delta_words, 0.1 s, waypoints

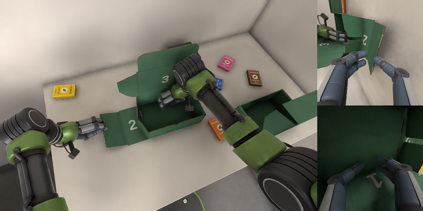R 74 608 333, -44 90 -3, -84 -43 -33, 26, tips 0 -22 145, 12 21 147, -12 21 146. L -169 586 214, 72 57 40, -50 82 -27, 14, tips 0 16 145, 12 -15 146, -12 -16 146. Base. Camera 636, 6 88 47, 100 -6 0

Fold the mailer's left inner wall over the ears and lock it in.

R right 2 down 15 near 4 tipnear 1 tipleft 1 open 27t500472503i500499499m500500500 L right 9 up 4 away 4 tipnear 1 close 3t500497500i500500500m500500500 B500500500
